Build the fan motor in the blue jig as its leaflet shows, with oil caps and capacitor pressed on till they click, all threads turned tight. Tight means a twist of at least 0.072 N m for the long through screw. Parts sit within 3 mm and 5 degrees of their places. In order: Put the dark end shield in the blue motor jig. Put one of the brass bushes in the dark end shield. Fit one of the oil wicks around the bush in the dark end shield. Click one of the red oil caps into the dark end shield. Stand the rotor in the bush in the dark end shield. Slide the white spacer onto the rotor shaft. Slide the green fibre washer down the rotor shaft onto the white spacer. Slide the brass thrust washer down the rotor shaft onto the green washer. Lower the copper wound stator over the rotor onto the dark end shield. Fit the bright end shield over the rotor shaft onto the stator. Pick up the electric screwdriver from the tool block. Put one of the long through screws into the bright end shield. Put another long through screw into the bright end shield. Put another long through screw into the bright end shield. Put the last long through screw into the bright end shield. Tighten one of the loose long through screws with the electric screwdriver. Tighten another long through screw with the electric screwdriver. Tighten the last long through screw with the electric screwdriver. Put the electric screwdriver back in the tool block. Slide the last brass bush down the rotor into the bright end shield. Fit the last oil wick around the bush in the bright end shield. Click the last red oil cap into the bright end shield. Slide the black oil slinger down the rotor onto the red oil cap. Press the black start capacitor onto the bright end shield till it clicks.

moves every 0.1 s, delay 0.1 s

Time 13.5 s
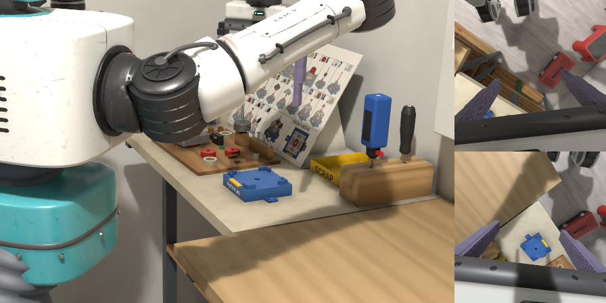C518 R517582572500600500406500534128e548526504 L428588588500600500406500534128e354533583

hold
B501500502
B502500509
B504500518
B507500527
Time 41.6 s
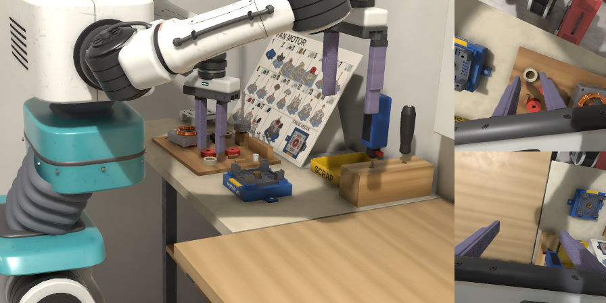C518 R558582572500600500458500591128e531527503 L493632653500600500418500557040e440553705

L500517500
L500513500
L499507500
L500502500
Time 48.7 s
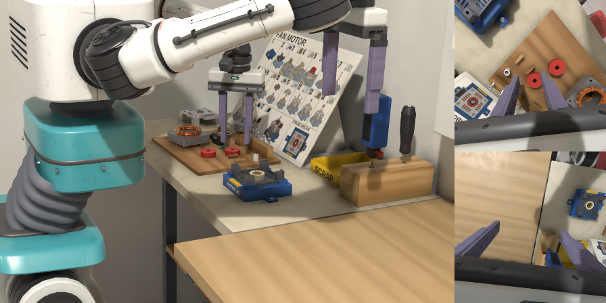C518 R558582572500600500458500591128e531526503 L508632668501600500401500515045e443552703

L498501508
L499500502500499500500
hold
hold
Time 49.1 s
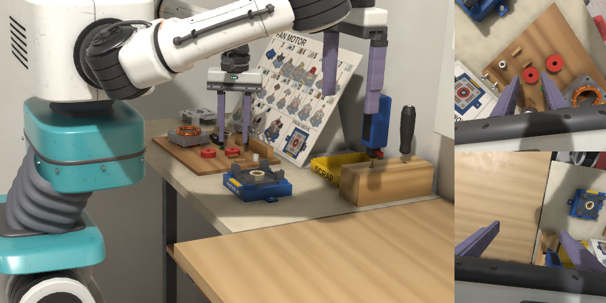C518 R558582572500600500458500591128e531526503 L507632671500600500400500509045e440553704

L500509501
L499518502
L499518501
L500513500
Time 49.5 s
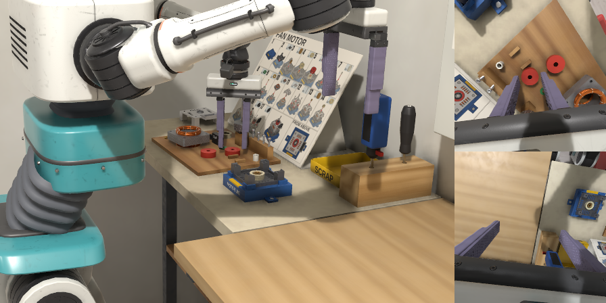C518 R558582572500600500458500591128e531526503 L506637671500600500400500509045e441555704

L500507500
L500503500
hold
L500500500500500500460
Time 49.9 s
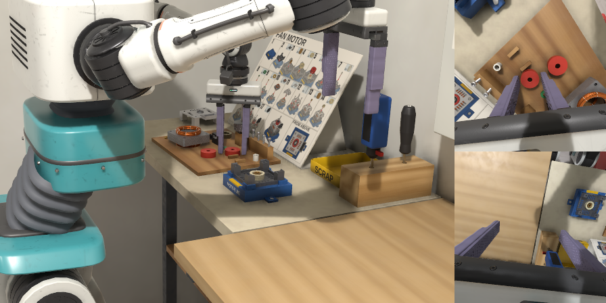C518 R558582572500600500458500591128e531526503 L506640671500600500400500509045e441556704

L500500500500500500460
L500500500500500500460
L500500500500500500460
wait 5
L500490500
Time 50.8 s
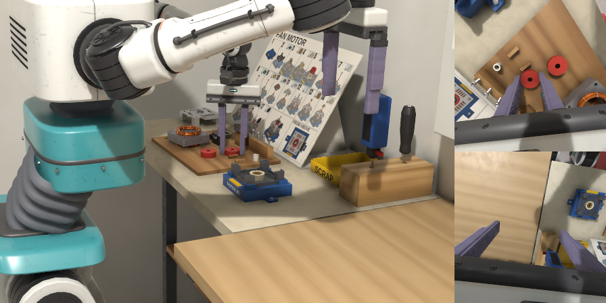C518 R558582572500600500458500591128e531526503 L506640671500600500400500509037e441556704

L501480499
L503474491500501500500
L504474484500503500500
L504483482500509500500
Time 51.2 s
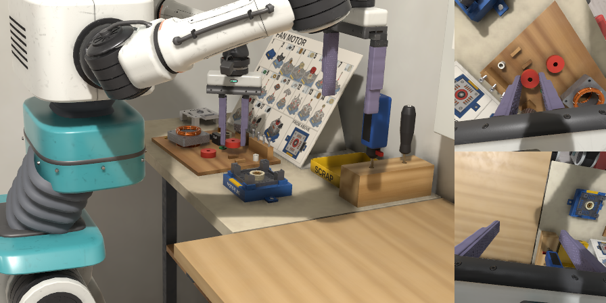C518 R558582572500600500458500591128e531526503 L507632670500600500400500509037e441554704

L505494482500515500500
L506499479500517501500
L507499474500517500500e519495490
L508498471500517500500e520496489
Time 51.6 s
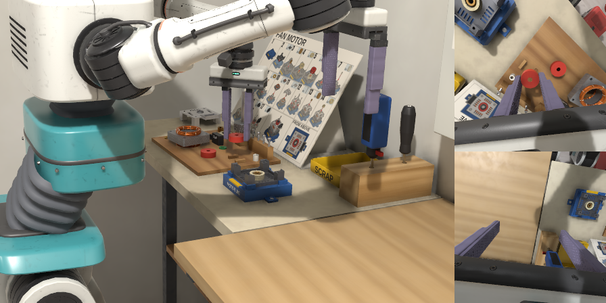C518 R558582572500600500458500591128e531526503 L509628661500600500404500528037e447552702

L508498470500517500500e522499487
L508499470500516500500
L508499470499516499500
L508498470499517499500
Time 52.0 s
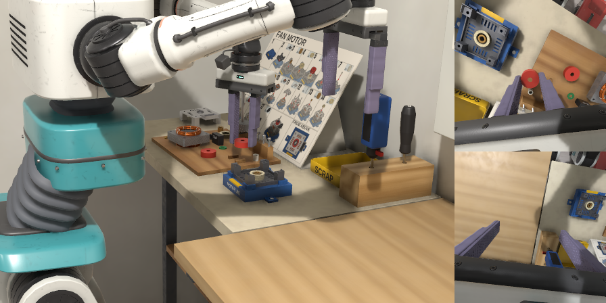C518 R558582572500600500458500591128e531526503 L513627648500600501415499552037e456551696

L508498471500517500500
L508498471500517500500
L508498470500517500500
L508498470500517500500
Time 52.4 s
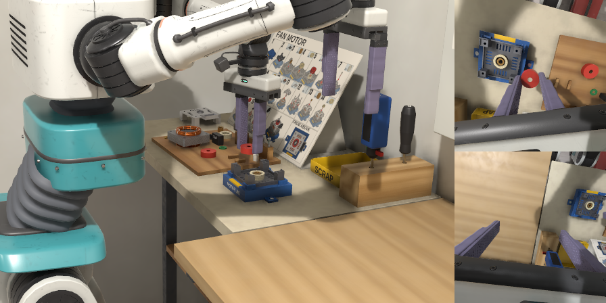C518 R558582572500600500458500591128e531526503 L516626637500600500429500570037e464551689

L508499472500516500500
L506499478499515499500
L504500484499514499500
L503506488500508500500
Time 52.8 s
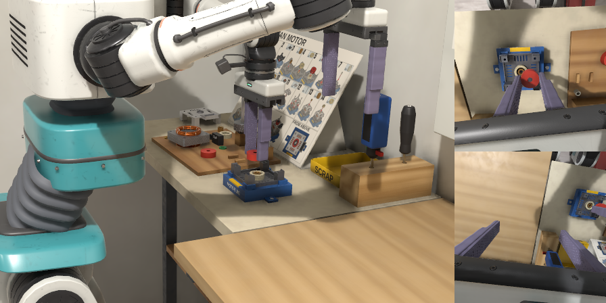C518 R558582572500600500458500591128e531526503 L519626623500600500451500587037e472551681

L503512490
L502509493
hold
L500500500
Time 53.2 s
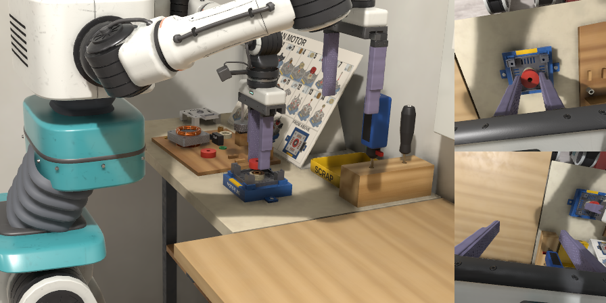C518 R558582572500600500458500591128e531526503 L520629619500600500458500591037e475553677

hold
L500501500
L499505500
L499510501
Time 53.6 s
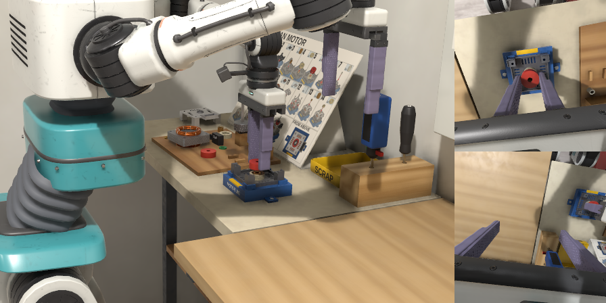C518 R558582572500600500458500591128e531526503 L520629618500600500457500590037e475553678

L500511501
L500510500
L500509500
L500508500
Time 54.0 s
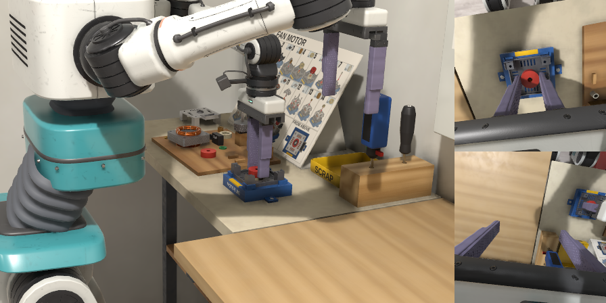C518 R558582572500600500458500591128e531526503 L520634619500600500457500590037e475555678

L500508500
L500510500
hold
hold
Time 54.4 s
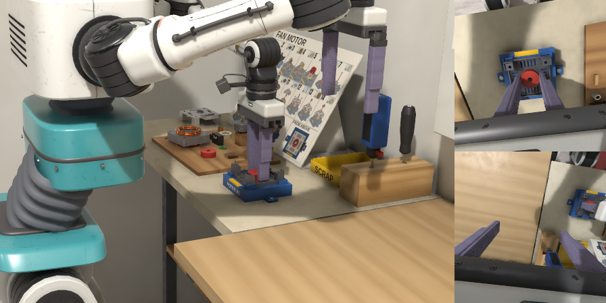C518 R558581572500600500458500591128e531526503 L520635619500600500457500590037e475556677

hold
L500505500
L500502500500500500510
L500501500500501500509
hold
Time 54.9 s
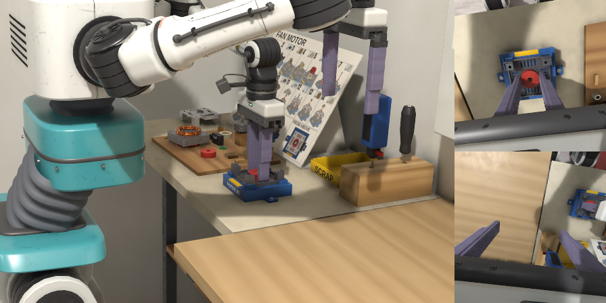C518 R558582572500600500458500591128e531526503 L520635619500600500457500591037e475556677

hold
hold
hold
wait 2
L500490500
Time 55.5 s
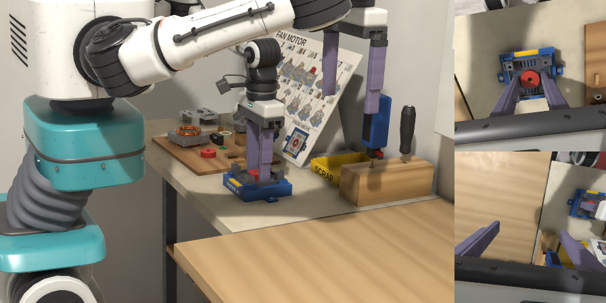C518 R558582572500600500458500591128e531526503 L520636619500600500458500591046e475556677

L500478501
L500465505
L498458512e491475510
L497462525
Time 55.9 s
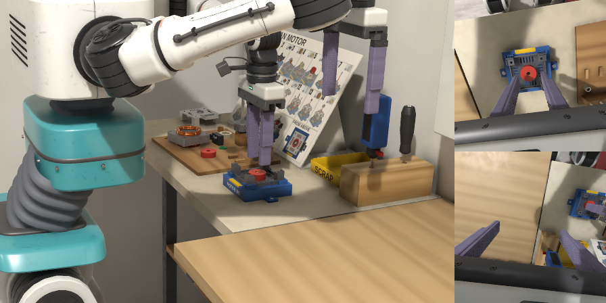C518 R558582572500600500458500591128e531526503 L520627620500600500458500591046e474552679

L496471538500499501478
L495481546
L494487549
L494489550
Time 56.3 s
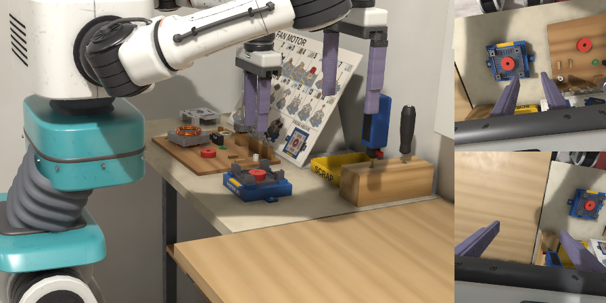C518 R558582572500600500458500591128e531526503 L518612637500600500457500590042e465545688

L495489551
L495489551
L494489550
L494489550
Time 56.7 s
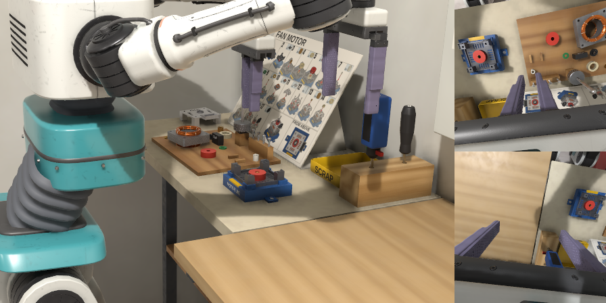C518 R558582572500600500458500591128e531526502 L516607660500600500457500591024e453544697

L494489550
L495489550e481495508
L495489547
L496491537
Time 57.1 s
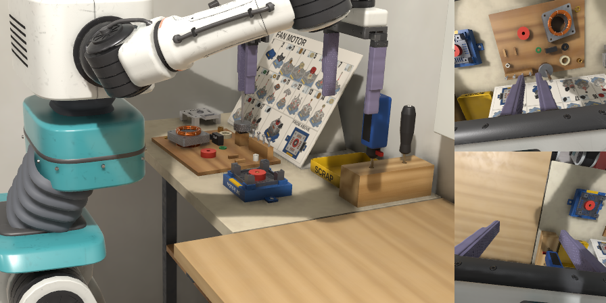C518 R558582572500600500458500591128e531526502 L514602682500600499457500590024e443543703

L497494526
L499497514
L500499504
hold
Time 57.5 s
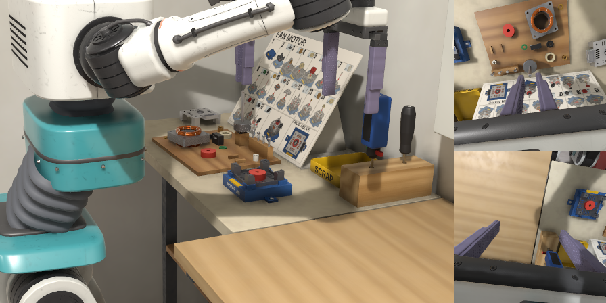C518 R558582572500600500458500591128e531526503 L513600692500600500457500590024e439543704

hold
L500509499
L500519499
L500529499
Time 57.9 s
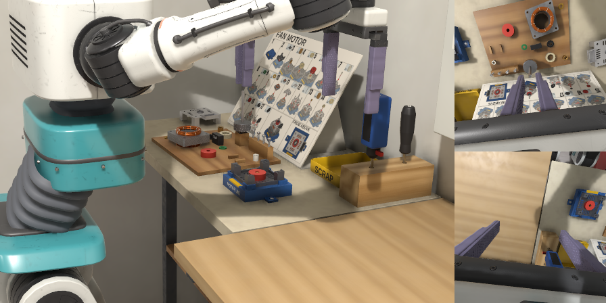C518 R558582572500600500458500591128e531526503 L513603691500600500457500590024e439543704

L500532500
L500526500
L500516500
L500507500
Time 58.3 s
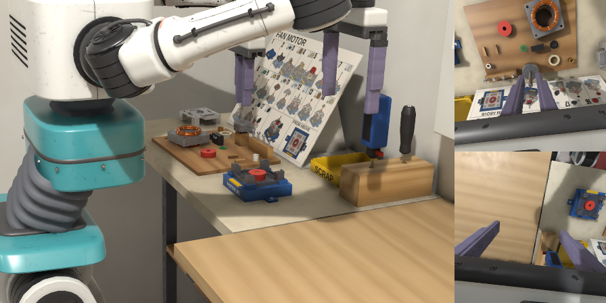C518 R558582572500600500458500591128e531526503 L513614691500600500457500590024e439548705

L500502500
hold
L500500500500500500476
hold
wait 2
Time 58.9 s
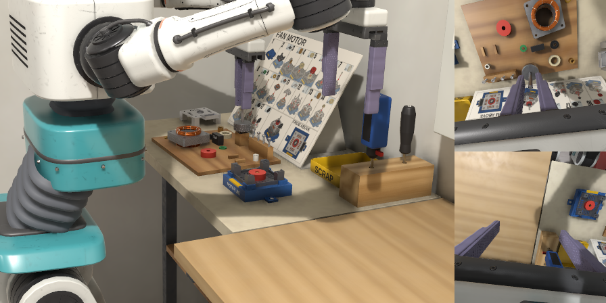C518 R558582572500600500458500591128e531526503 L513616691500600500457500590024e439549705

hold
hold
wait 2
L500489500
L500477500
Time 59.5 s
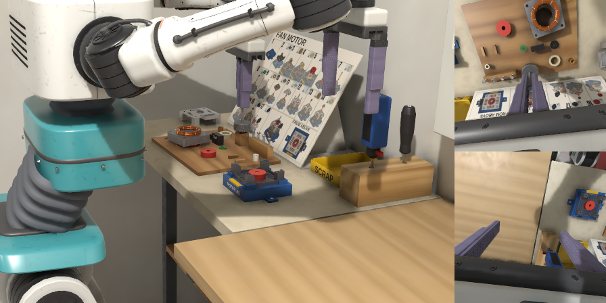C518 R558582572500600500458500591128e531526503 L513616691500600500457500590007e439549705

L500461500
L500453497
L502461482e505482495
L504477465e510485493
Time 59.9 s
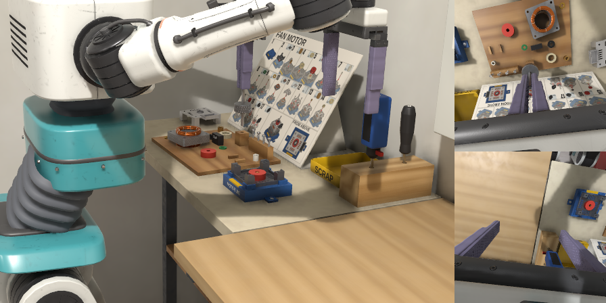C518 R558582572500600500458500591128e531526503 L513601691500600500457500590007e439544704

L505492454
L505503449
L506508447
L506508447
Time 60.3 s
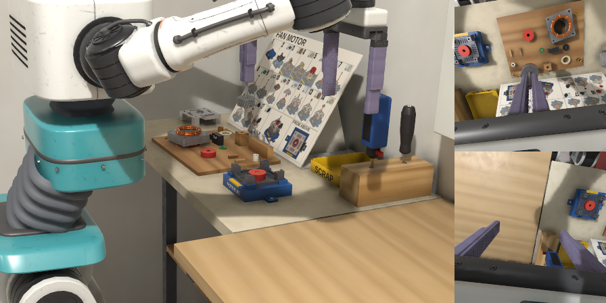C518 R558582572500600500458500591128e531526503 L514596675500600501457499590007e446540700

L506508447
L505508447e524497483
L505508447e525495480
L505507447
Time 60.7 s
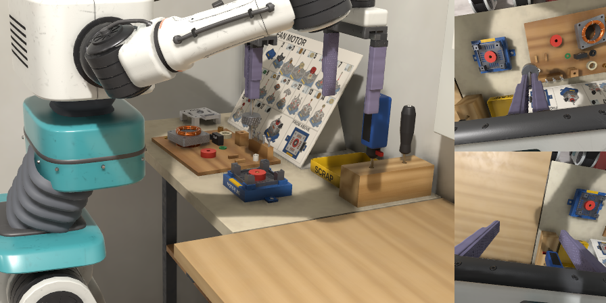C518 R558582572500600500458500591128e531526503 L517600649500600501457499590007e457539693

L506507448
L506507451
L504506460
L502504472
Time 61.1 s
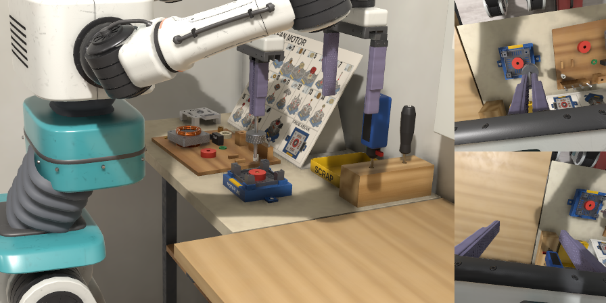C518 R558582572500600500458500591128e531526503 L519603628499600501457499590007e469539682

L501501487
L501499496
hold
hold
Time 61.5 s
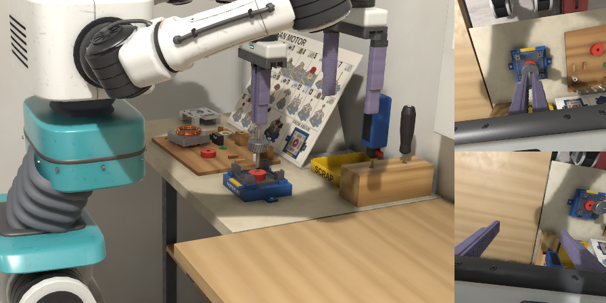C518 R558582572500600500458500591128e531526503 L520605618500600500457500590007e473539677

L500505501
L500510501
L499511500
L499511500
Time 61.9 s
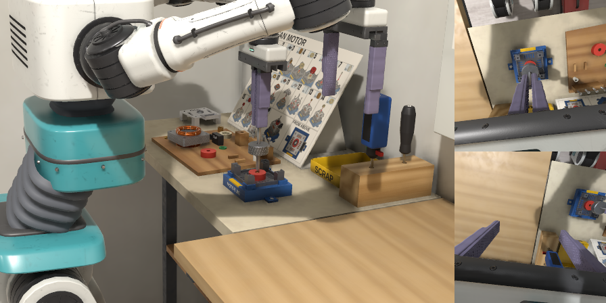C518 R558582572500600500458500591128e531526503 L520607618500600500457500590007e473541677

L500512500
L500513500
L500513500
L500512500
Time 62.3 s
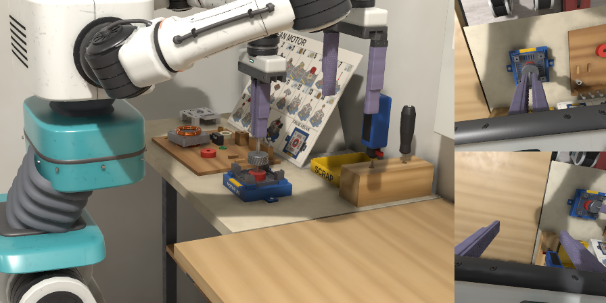C518 R558582572500600500458500591128e531526503 L520613618500600500457500590007e474543677

L500507500
hold
hold
L499502500500501500510
L499502500500501500509
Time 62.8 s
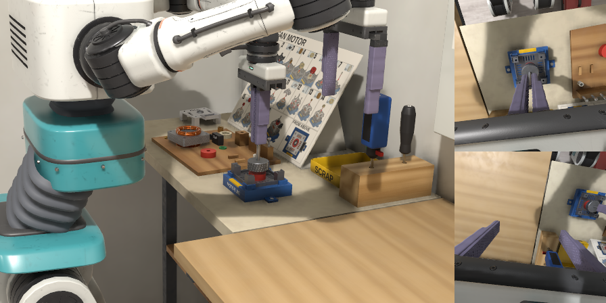C518 R558582572500600500458500591128e531526503 L520616618500600500457500590007e474545678

hold
hold
hold
hold
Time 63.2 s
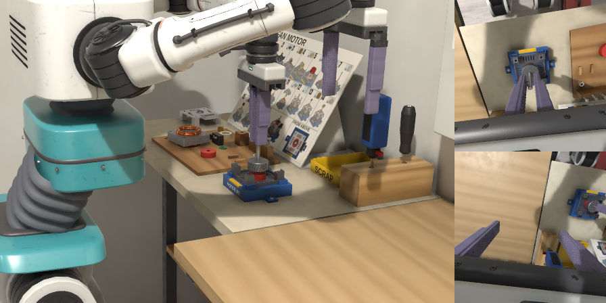C518 R558582572500600500458500591128e531526503 L519616618500600500458500591017e474545678

hold
hold
L501491500
L501480500
L500467500
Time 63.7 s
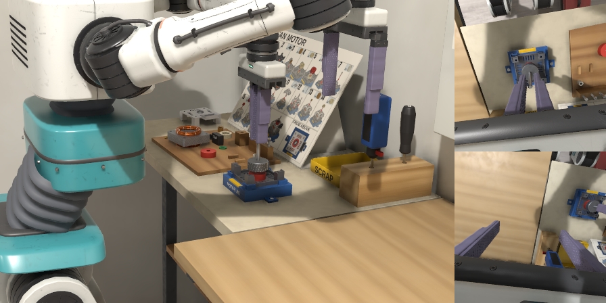C518 R558582572500600500458500591128e531526503 L520615618500600500458500591016e474545678

L500460502
L500469511
L500486522500500500510
L500507532e485503519
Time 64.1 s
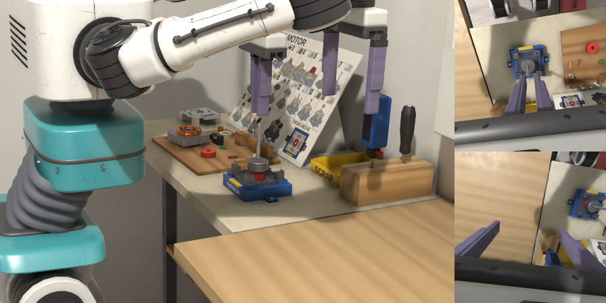C518 R558582572500600500458500591128e531526503 L520600622500600500458500591016e472538678

L500524537e483510522
L501532538
L501532537
L501531537
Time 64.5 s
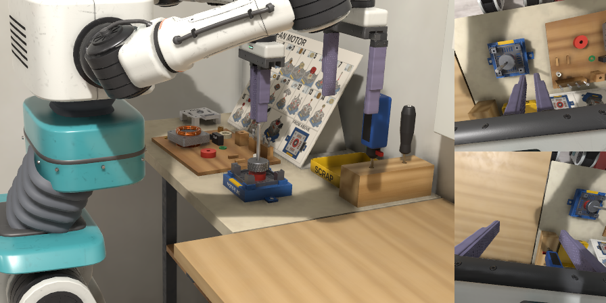C518 R558582572500600500458500591128e531526503 L520608636500600500458500591016e465542687

L500531538
L500531537
L501529535
L501522527
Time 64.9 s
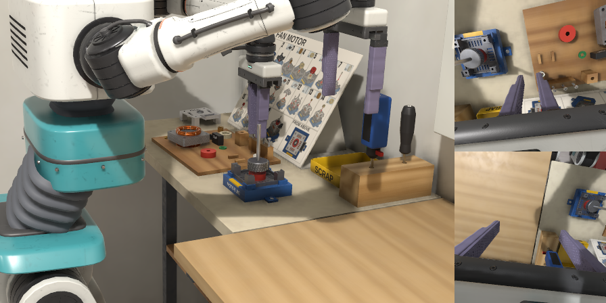C518 R558582572500600500458500591128e531526503 L520624654500600500458500591026e458550694

L500515518
L500508510
hold
hold
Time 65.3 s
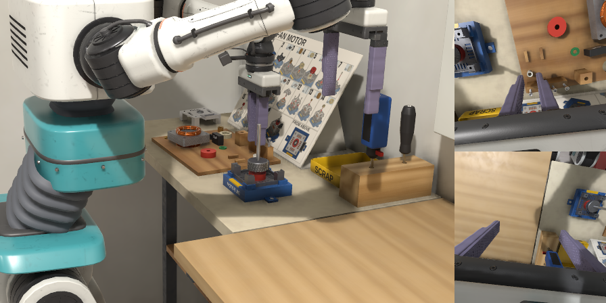C518 R558582572500600500458500591128e531526503 L521630661500600500458500591026e455553697

hold
hold
L500506499
L500512499
L500518500
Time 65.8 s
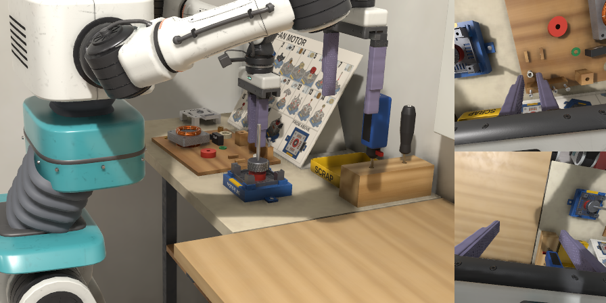C518 R558582572500600500458500591128e531526503 L521631661500600500458500591026e455554697

L500520500
L500516499
L500510500
L500505500
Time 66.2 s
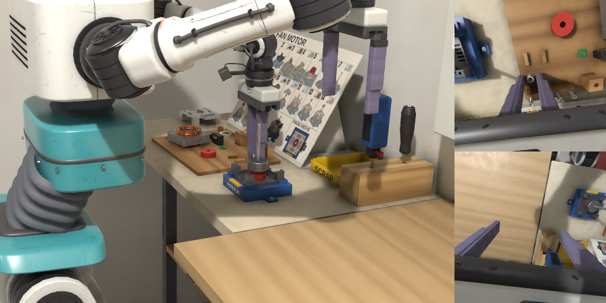C518 R558582572500600500458500591128e531526503 L521638661500600500458500591026e456557696

hold
hold
L500500500500499500474
hold
hold
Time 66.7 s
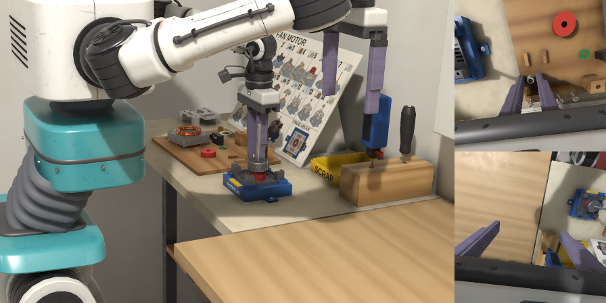C518 R558582572500600500458500591128e531526503 L521639661500600500457500590026e456558696

hold
hold
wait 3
L500491499
L500481496
